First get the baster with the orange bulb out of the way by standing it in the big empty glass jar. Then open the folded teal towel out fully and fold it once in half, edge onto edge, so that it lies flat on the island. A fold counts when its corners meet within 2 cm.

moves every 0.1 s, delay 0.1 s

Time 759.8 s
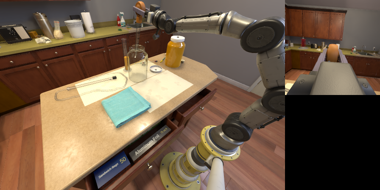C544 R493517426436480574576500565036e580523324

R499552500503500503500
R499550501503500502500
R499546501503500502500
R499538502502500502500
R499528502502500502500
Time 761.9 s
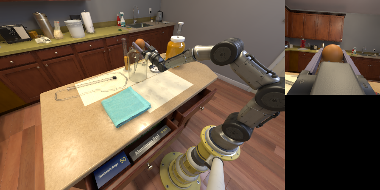C544 R492556428438469572576500565069e571537335

R514505483
R524507472
R528508467
R526508470
R515505483
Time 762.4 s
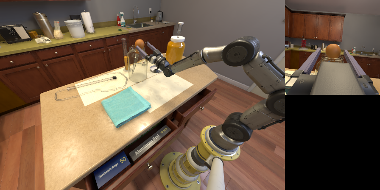C544 R501559417438469573576500565080e577534327

R505501495
hold
hold
R493510491494498495500
R485520482489496489500
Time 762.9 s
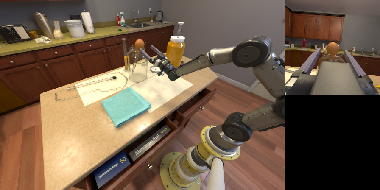C544 R505560412438469572576500565080e580533324

R483523478487495487500
R484524478486494487500
R485523478487494487500
R485523478488495487500
R485523478488495487500
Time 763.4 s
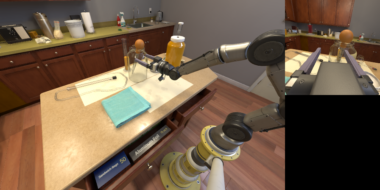C544 R497572401428502570570500572080e583527317

R485523478487494486500
R486523478488494486500
R487523477489495486500
R488524477489495486500
R488523477489494485500
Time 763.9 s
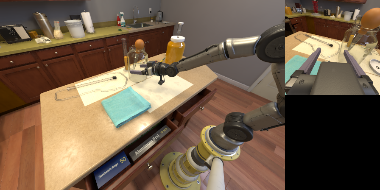C544 R489585389427535558562500578080e583524314

R488523476489494485500
R489522476489495485500e489502502
R490522475490495485500
R490522475490495485500
R492521477490496485500
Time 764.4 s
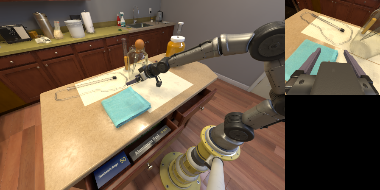C544 R483598376437566541554500584080e577523315

R494519479490498485496
R497514484490503486500
R499510489489507487496
R500508491489508488500
R501508492490509488496
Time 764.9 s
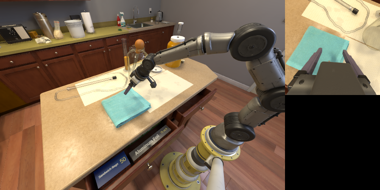C544 R480607366458587526556502583072e566525318

R501508492490510487500
R501507492489510487496
R502506492489510488500
R502506491489510488496
R501506491490509488500
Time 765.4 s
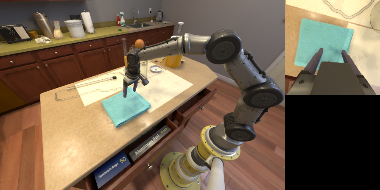C544 R480610361484598512571503571064e554529323

R501506492491509489500
R500504495494506493500
R500501498
hold
hold
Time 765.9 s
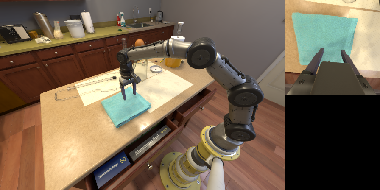C544 R481613358500600500579500561060e545535327

R500518500
R500534500
R500530500
R500516499
R503507491
